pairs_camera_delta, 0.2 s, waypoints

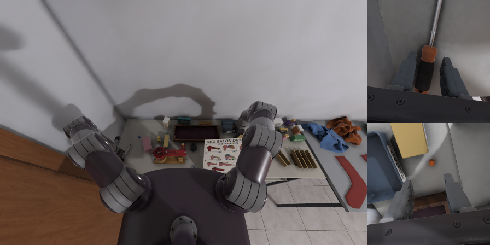R 394 88 967, 0 56 83, -10 83 -56, 50. L -467 254 936, -1 54 84, 97 19 -12, 40. Base. Head 0 56. Camera 1727, 0 -56 -83

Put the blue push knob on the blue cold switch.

R: position x=+1 y=+0 z=+0 rotation rx=+0.1 ry=+0.4 rz=+0.6 | L: position x=+1 y=-27 z=-34 rotation rx=-0.3 ry=+0.0 rz=+0.0 | base forward=+0 left=+0 turn_left=+0.0 | head pan=-0.2 tilt=-0.1
